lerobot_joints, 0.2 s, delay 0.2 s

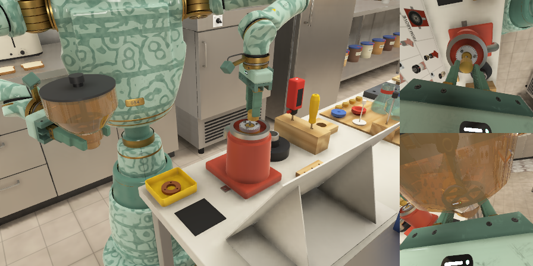R joints 88 56 -111 120 132 28 112, 517 -104 1080, 69 70 -18, 71 -70 0, 52. L joints 112 67 -118 124 114 -90 171, 378 302 1013, 1 0 -100, -100 3 -1, 31. Torso joints 385. Base. Camera 1086 -38 1374, -85 22 -49, 27 96 -3
{"right_j1.pos": 88.1, "right_j2.pos": 55.8, "right_j3.pos": -111.5, "right_j4.pos": 119.5, "right_j5.pos": 132.2, "right_j6.pos": 28.1, "right_j7.pos": 111.9, "right_grip.pos": 47, "left_j1.pos": 111.8, "left_j2.pos": 66.7, "left_j3.pos": -118.4, "left_j4.pos": 124.3, "left_j5.pos": 114.2, "left_j6.pos": -89.8, "left_j7.pos": 171.2, "left_grip.pos": 28, "t1.pos": 384.6, "forward.pos": 0.0, "left.pos": 0.0, "turn_left.pos": 0.0}

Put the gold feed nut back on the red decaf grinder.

{"right_j1.pos": 87.8, "right_j2.pos": 55.9, "right_j3.pos": -111.3, "right_j4.pos": 119.5, "right_j5.pos": 131.9, "right_j6.pos": 28.0, "right_j7.pos": 112.1, "right_grip.pos": 38, "left_j1.pos": 113.4, "left_j2.pos": 65.4, "left_j3.pos": -120.4, "left_j4.pos": 124.6, "left_j5.pos": 113.9, "left_j6.pos": -87.9, "left_j7.pos": 172.8, "left_grip.pos": 19, "t1.pos": 385.3, "forward.pos": 0.0, "left.pos": 0.0, "turn_left.pos": 0.0}
